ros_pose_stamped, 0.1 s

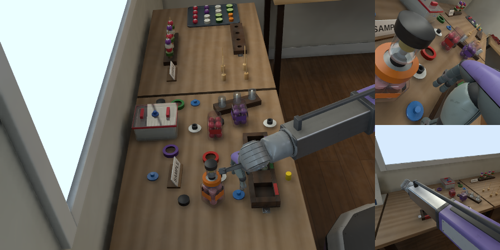R 740 -82 78, 0 0 -100, -19 -98 0, 56, tips 15 12 122, 24 83 123, 6 83 123, -9 31 78, -18 32 70. Base. Camera 1133 753 1071, -22 -74 -64, -93 35 -9
pose: {position: {x: 0.7401, y: -0.0822, z: 0.0783}, orientation: {x: 0.995, y: -0.097, z: 0.000, w: 0.002}}
gripper: {position: 0.0564}
thumb: {thumb_x: 0.0149, thumb_y: 0.0115, thumb_z: 0.1224}
index: {index_x: 0.0242, index_y: 0.0829, index_z: 0.1233}
middle: {middle_x: 0.0060, middle_y: 0.0830, middle_z: 0.1230}
ring: {ring_x: -0.0086, ring_y: 0.0311, ring_z: 0.0779}
little: {little_x: -0.0184, little_y: 0.0319, little_z: 0.0704}
base: {forward: 0.0000, left: 0.0000, turn_left: 0.000}

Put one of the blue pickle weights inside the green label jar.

pose: {position: {x: 0.7450, y: -0.0791, z: 0.0491}, orientation: {x: 0.993, y: -0.114, z: -0.001, w: 0.002}}
gripper: {position: 0.0569}
thumb: {thumb_x: 0.0148, thumb_y: 0.0116, thumb_z: 0.1224}
index: {index_x: 0.0242, index_y: 0.0828, index_z: 0.1233}
middle: {middle_x: 0.0060, middle_y: 0.0831, middle_z: 0.1230}
ring: {ring_x: -0.0086, ring_y: 0.0310, ring_z: 0.0772}
little: {little_x: -0.0180, little_y: 0.0321, little_z: 0.0710}
